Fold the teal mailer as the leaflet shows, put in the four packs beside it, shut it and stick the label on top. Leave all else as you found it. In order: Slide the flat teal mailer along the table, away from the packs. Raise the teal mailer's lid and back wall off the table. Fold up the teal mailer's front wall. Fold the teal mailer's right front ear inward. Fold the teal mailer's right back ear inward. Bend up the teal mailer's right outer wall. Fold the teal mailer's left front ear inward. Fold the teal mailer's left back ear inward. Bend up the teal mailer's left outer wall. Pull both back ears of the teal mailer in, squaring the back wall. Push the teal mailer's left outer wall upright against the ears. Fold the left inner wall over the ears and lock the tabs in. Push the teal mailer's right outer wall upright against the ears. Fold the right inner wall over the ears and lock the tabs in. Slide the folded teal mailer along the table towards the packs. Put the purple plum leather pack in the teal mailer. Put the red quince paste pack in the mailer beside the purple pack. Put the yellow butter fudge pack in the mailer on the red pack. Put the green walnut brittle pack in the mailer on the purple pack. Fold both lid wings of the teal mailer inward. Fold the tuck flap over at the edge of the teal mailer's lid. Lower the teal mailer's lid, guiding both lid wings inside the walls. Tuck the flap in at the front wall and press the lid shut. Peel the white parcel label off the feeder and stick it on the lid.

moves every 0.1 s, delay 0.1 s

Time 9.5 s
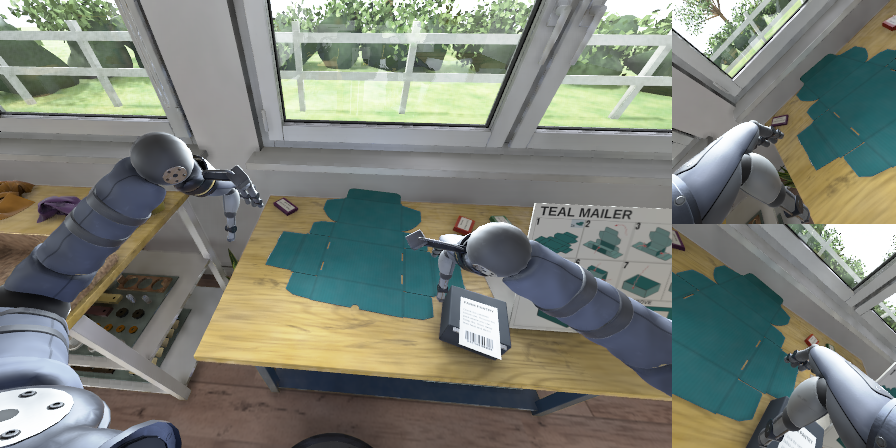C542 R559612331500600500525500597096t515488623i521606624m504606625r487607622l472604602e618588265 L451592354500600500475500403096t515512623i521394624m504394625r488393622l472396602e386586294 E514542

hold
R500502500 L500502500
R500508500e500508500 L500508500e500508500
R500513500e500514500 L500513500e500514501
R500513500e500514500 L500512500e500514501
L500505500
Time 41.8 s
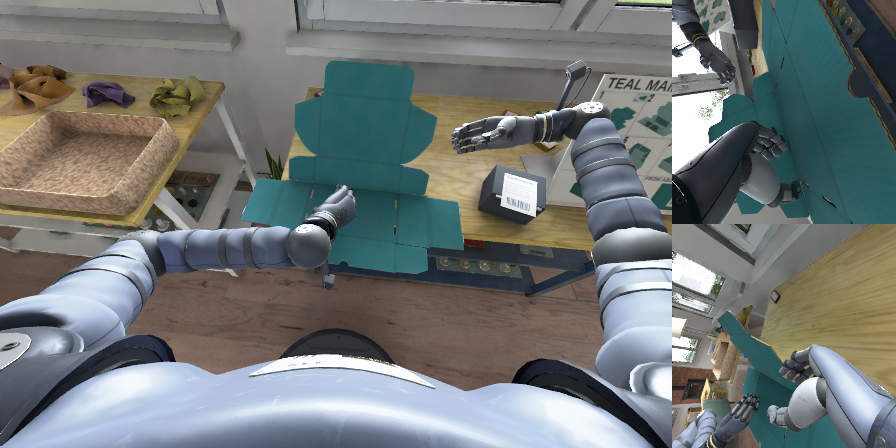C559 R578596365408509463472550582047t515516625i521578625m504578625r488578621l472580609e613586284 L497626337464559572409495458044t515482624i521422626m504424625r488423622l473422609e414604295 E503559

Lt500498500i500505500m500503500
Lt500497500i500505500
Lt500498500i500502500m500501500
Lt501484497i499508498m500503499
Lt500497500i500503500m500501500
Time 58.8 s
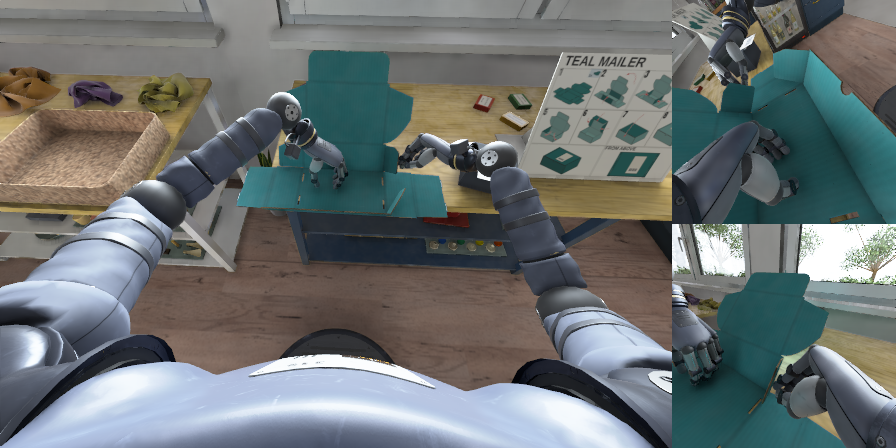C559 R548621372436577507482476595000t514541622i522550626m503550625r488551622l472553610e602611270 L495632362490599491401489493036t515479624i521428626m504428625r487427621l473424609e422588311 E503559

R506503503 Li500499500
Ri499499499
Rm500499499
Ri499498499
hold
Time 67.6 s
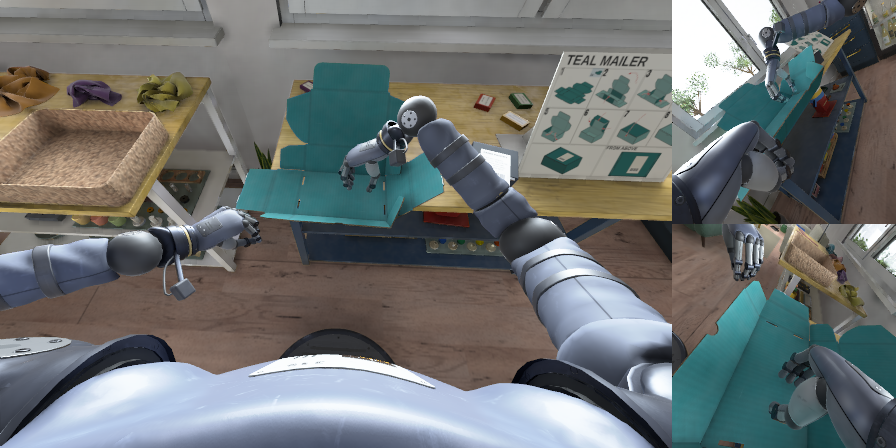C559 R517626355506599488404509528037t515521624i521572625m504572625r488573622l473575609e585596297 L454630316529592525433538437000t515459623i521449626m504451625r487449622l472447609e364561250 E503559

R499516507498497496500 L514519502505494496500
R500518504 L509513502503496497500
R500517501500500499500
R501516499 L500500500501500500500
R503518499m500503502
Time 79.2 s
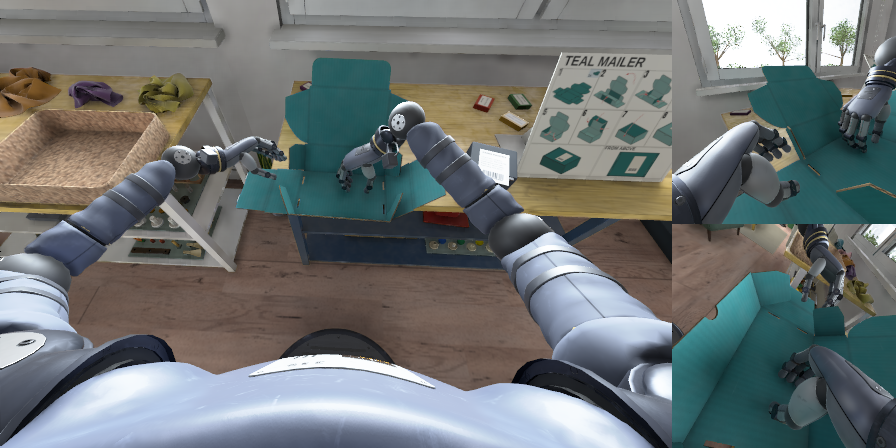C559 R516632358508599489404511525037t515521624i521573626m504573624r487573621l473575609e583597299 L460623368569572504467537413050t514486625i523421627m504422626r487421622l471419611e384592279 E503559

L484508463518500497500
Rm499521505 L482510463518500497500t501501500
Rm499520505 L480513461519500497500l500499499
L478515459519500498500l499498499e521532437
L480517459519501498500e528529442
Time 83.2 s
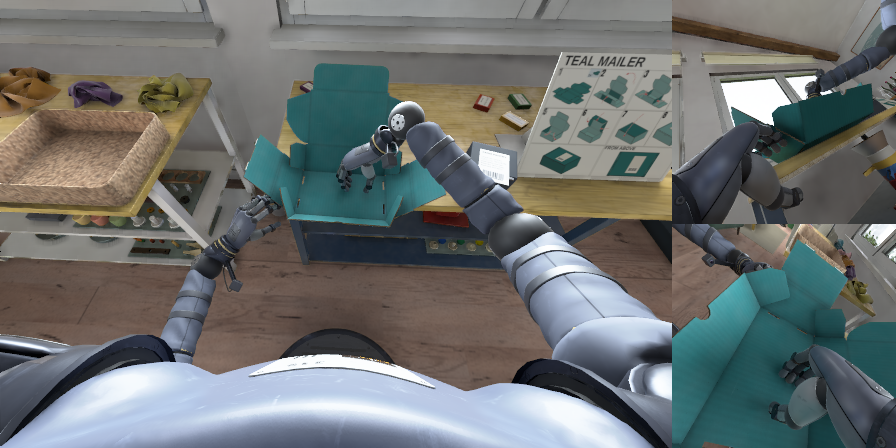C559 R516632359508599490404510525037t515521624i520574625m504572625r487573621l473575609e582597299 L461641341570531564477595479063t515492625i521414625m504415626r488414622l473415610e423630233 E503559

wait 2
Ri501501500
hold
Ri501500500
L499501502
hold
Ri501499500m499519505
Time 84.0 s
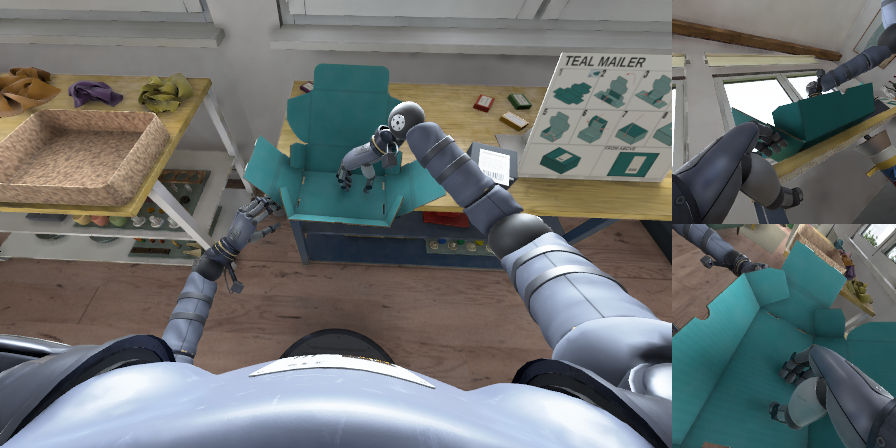C559 R516632359508599490404510525037t515521624i521574625m504572625r487573621l473575609e583597299 L461641341570531564477595479063t515492625i521414625m504415626r488414622l473415610e423630233 E503559

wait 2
R503516498 L494498492499502503500t500496499i500506500m500505499r500505500l500499499
R503513498 L486494480498505507500t500489499i500513500m500512499r500512500l500506499
R503509498i500499500m499519505 L479491469497508510500t500489500
R503505498m499518505 L477488464496510511500t500497500i500501500m500501500r500506499l499506498e458476474
R502501498i499500500 L483485467496510512500t500492500i500503500m500501500r500503499l499504499e458473477
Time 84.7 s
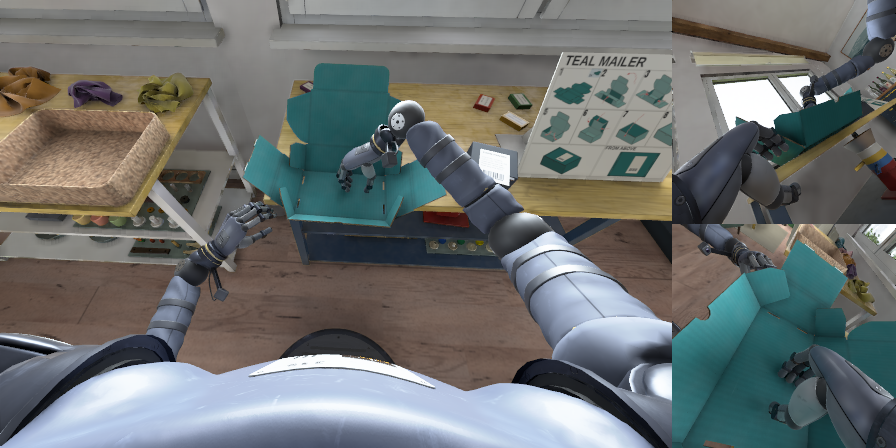C559 R516631358509599489404512525038t515521624i522573625m504574626r487573621l473575609e583596299 L455638330571541557465591479042t515483624i521426625m504425625r488425622l473421610e409623223 E503559

R501498499r500501500 L494482475497509513500t500497500i500502500m500502500r500501500l499502500e462473485
R500494500 L515476489498508515500l500502500
R501492500m500507501 L533471502499508516500t500496500i500503500
R506488502500498501500m500494498 L542468509499508516500t500501500i499500500m500499500
R512486504501497502500m501486496 L544467510499508517500t500501500i500499500m499500500
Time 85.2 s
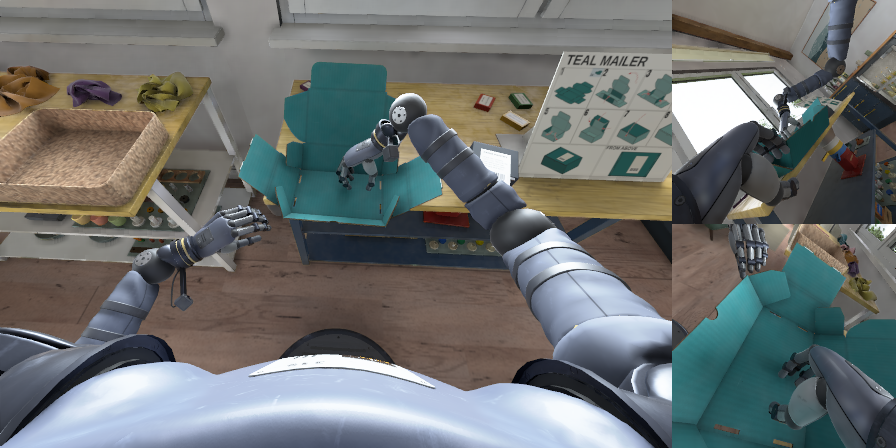C559 R517627357511599487404514525045t515521624i521573625m503589630r487574621l473575609e583594300 L460626322565562544438577482036t515478624i521428625m504427625r488426622l473424609e389610227 E503559

R515486506502496502500m501487497 L544467509499508517500t500502500i500499500
R516487506502496502500m501491498 L542468508499508516500e483479566
R516487506502496502500 L540468510499507515500e506497565
R516486505503496502500 L537470515498507516500e521506568
R516486506503496502500m500499499 L521479528497507516500
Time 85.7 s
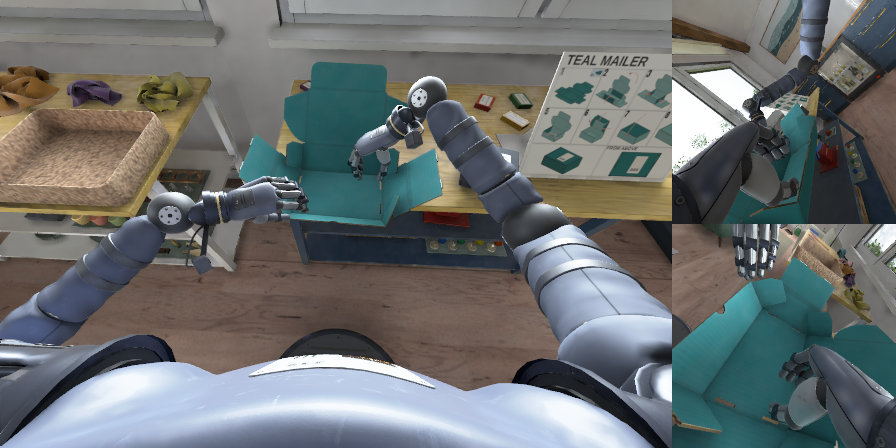C559 R525620360508599491402509518038t515521624i521573625m504574626r487574621l473575609e588590300 L482610326548581534416554492038t515480624i521427625m504427625r488426622l473425609e384602262 E503559

R516486506502496502500 L504490541495507515500
R515486506502496502500 L492496549493508514500
R516486506502496502500 L488497552492509514500
R517486506502496502500 L487497552493509514500
R516487506502496502500 L488498552493509514500
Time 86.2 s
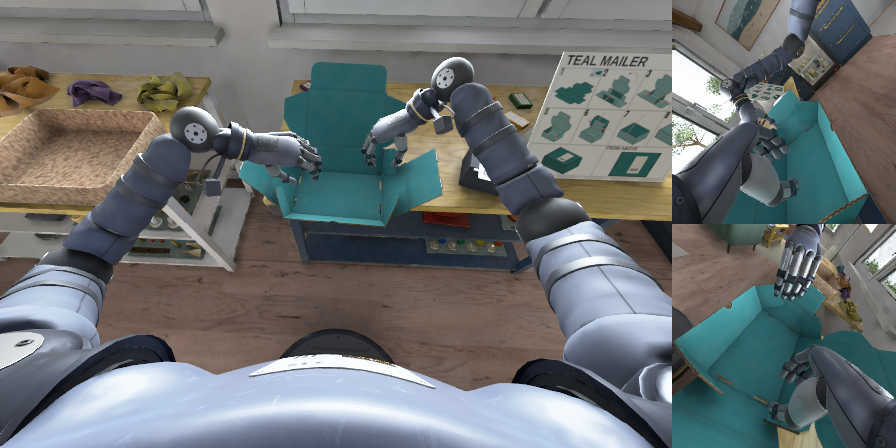C559 R534612364504600497401505511037t515521624i521573625m504573625r487574621l473575609e592587300 L481606349527595517404528501038t515480624i521427625m504427625r488426622l473425609e398595292 E503559

R515487505502496502500 L487499552493508515500
R515487505502496502500 L487499551493508515500
R515493505502496501500 L488502546494507513500
R512503504502497501500t500504500i500496500m500496500r500496500l500497500 L490508538495506511500t500496500i500504500m500503500r500505500l500504500
R507520502501498501500t500505500i500495500l500496500 L493517522t500495500i500505500m500504500l500505500
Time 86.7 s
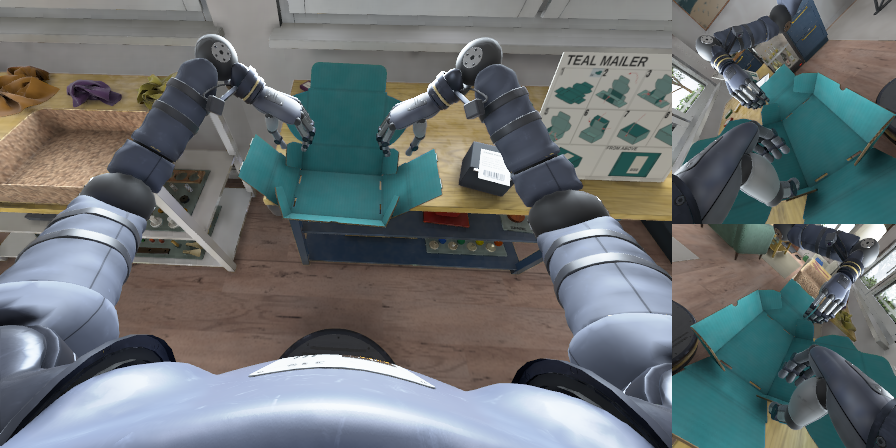C559 R541607366501600500400501504037t515521624i521573625m504573625r487574621l473575609e594584301 L475606372506600503401506514038t515480624i521427625m504427625r488426622l473425609e414581311 E503559

R503534501t500505500i500495500m500496500r500496500l500496500 L497525508i500505500m500504500r500506500l500505500
R499534500t500505500i500495500m500496500r500496500l500496500 L499528501501500501500t500496500i500505500m500504500r500506500l500505500
R498526500t500504500i500495500m500496500r500496500l500495500 L501525500t500499500i500505500m500504500r500506500l500505500
R498519500t500505500i500495500m500496500r500496500l500495500 L502519499t500502500i500505500m500504500r500506500l500505500
R498513499t500504500i500495500m500496500r500496500l500495500 L502513499i500505500m500504500r500506500l500505500
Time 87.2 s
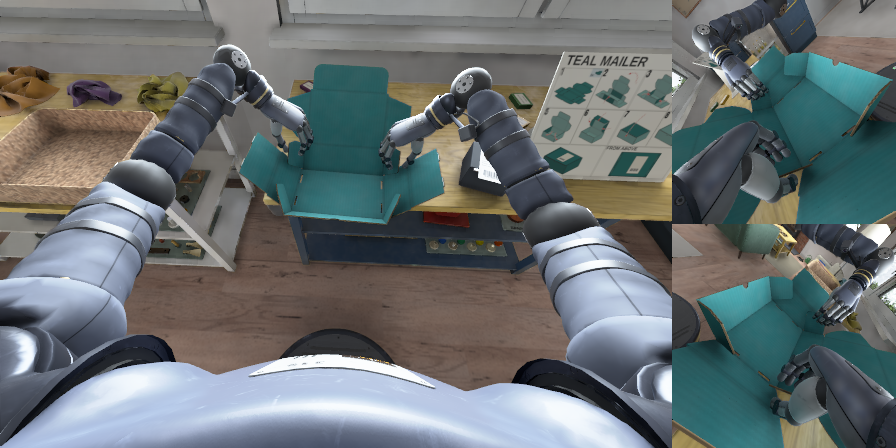C559 R543620367500600501400500502024t515528624i521565625m504567625r487568621l472569609e593589298 L473617378500600501401500517026t515474624i521434625m504433625r488435622l473432609e421580314 E503559

R498506500t500504500i500495500m500496500r500496500l500495500 L501507500i500505500m500504500r500506500l500505500
R499502500t500504500i500495500m500496500r500496500l500494500 L500502500i500505500m500504500r500506500l500505500
Rt500504500i500495500m500496500r500496500l500494500 Li500505500m500504500r500506500l500505500
Rt500505500i500495500m500495500r500496500l500494500 Li500505500m500504500r500506500l500505500
Rt500505500i500495500m500495500r500496500l500494500 Li500505500m500504500r500505500l500505500
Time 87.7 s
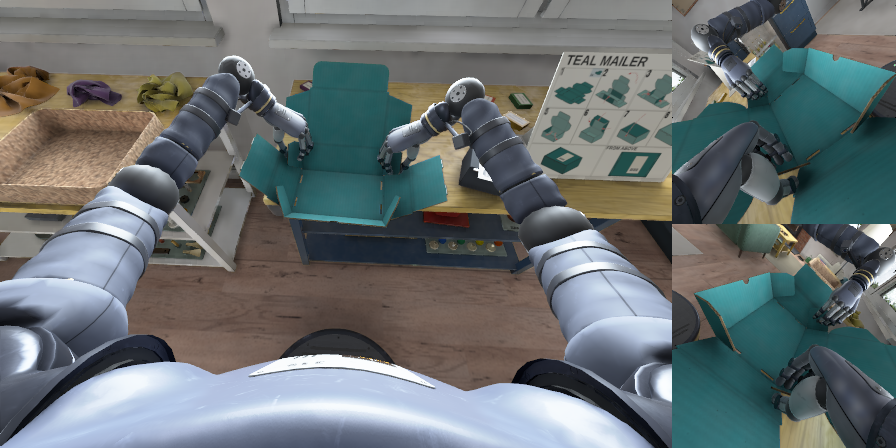C559 R542624367500600501400500502010t515534625i521557626m504561625r487561621l472560610e593590298 L474621378500600501401500517021t515477624i521442626m504439625r488445622l473440609e422582313 E503559

Rt499500500i500494500m500495500r501500500 Li500506500m500504500l500505500
Rt500499500m500498500l500500499 Li500505500m500504500l500505500
Rt500507497i500497498r500499500l501498499 Lm500505500l500503500
Rt501516495i500496497m500499499r500499500 Lm500505500
Rt502520493i499494496m500497498l500499500 Lm500505500
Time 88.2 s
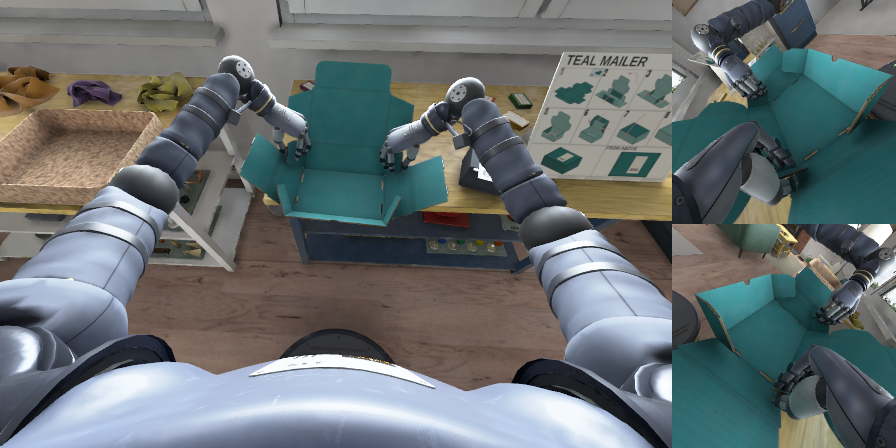C559 R542624367500600501400500502003t515536624i521552626m504557625r488560621l472556609e593590298 L474621378500600501401500517014t515477624i521449626m504446625r488448622l473447609e422582313 E503559

Rt502516495i499492497r500498499 Lt500491499i500504499m501500500
Rt501513495i499490496m500496497l500499500 Lt500493500i500501500m500502500
Rm500495498 L501500499t500491500
Rr500499500l501498500 L501499498t500494499i500502499r500502499l500504500
Lt501489497i499506498m501502499r500503499
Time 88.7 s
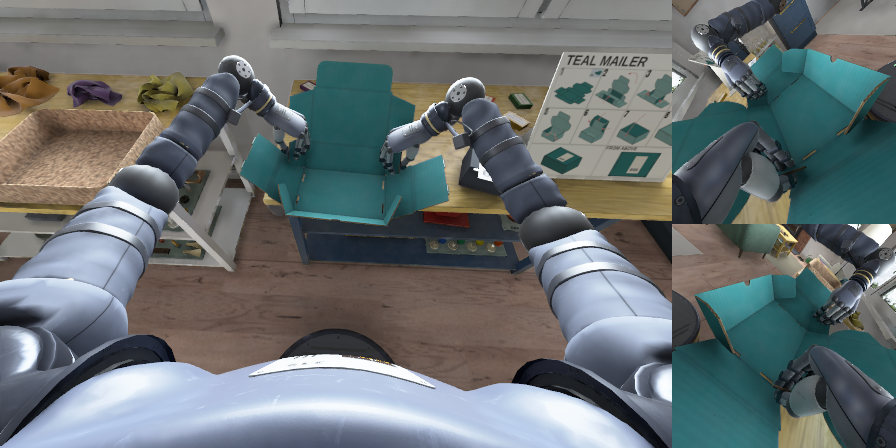C559 R542624367500600501400500502000t515540623i521553625m504557625r487559621l472556609e593590298 L474620378500600502401500517006t515470624i521451625m504449625r487447622l473447609e421582313 E503559

Lt502484494i499509496m501504497r500504498
Lt502485495r501505498
Lt501484496i500507497m500506498l501502499
R500501499 L499500499500499500500
R496501499501502500500 L500500498500497500500m500505498
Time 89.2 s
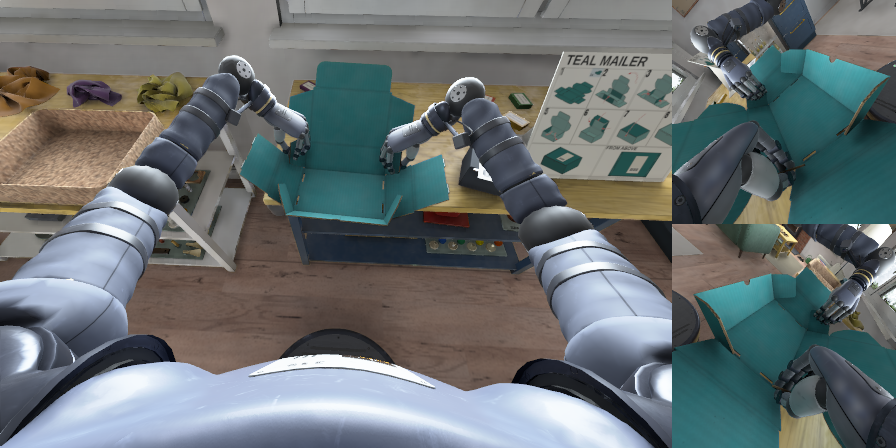C559 R542623367500600501400500502000t515540623i521553625m504556625r487559621l472556610e592590298 L474620377501600502401500517000t515468624i521454624m504450625r487448622l472450610e421582313 E503559

R492502499502504500500 L500500497501495500500
R488503499502505500500t502513495m500497498r500499500l500498499 L501501495501492500500
R485504499502506500500 L503501493502490499500
R484505498503507500500 L503502492503489499500
R485507497503508500500 L503503492503489499500m501504498
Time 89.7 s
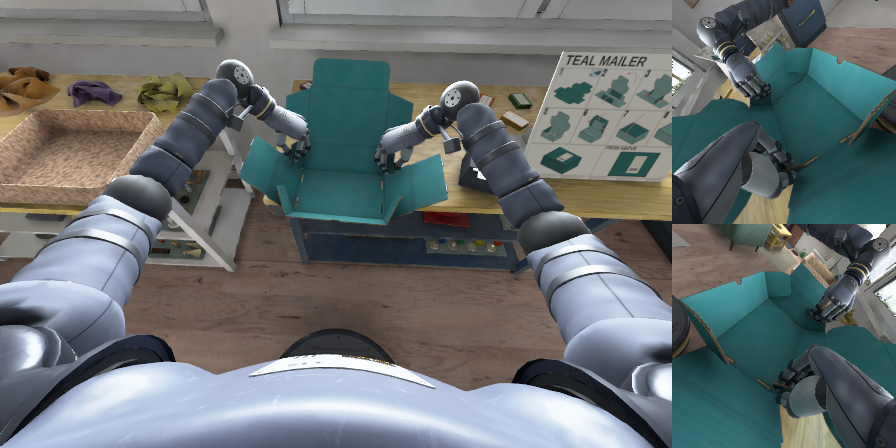C559 R537624367500600505400500509000t515540623i521553625m504555624r487558621l472555609e592593297 L475620375501600504400500507000t515468624i522455624m504451625r488448622l473449609e417586310 E503559

R488510496504511501500m500499500r500499500 L502506491504490499500t502484495
R491513494506513502500 L502509489504490499500i498505498m500503499e481510484
R493515493507514502500t501510497e512516480 L502511488505490499500l499503499
R493517493506515502500 L501513488505491498500t503483494i499504498m500502499
R493518493505514502500m500498499r500499500 L500513489505491498500r500503499l497504499
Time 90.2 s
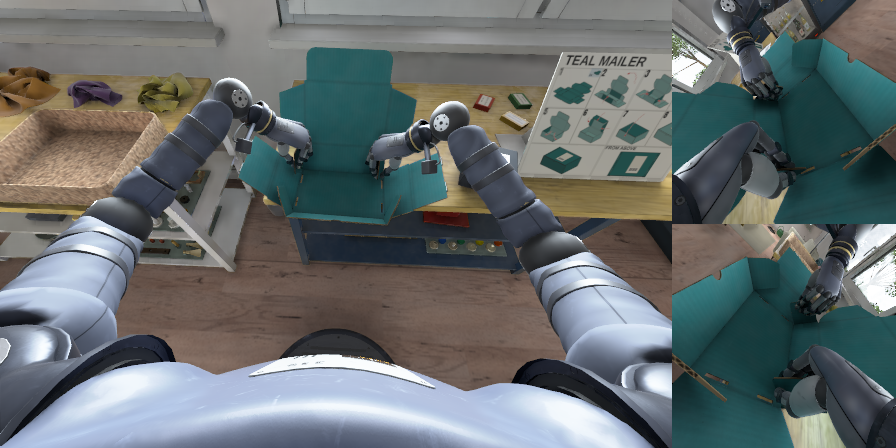C559 R532627365500599515404496529000t516542622i521554625m504555624r487557621l472555609e596599290 L477622370501599514400502491000t514469625i520456623m504452625r488449622l475447610e407591303 E503559

R493518494505512501500 L500512490504492498500t504483494
R496519496504508501500 L500508493503494498500l496503499
R499522497 L499504496502496499500l496503499
R501522498500501500500 L499501499i499506497
R502525498t502513495i500492497r500499500l500499500 L499501501t504485495
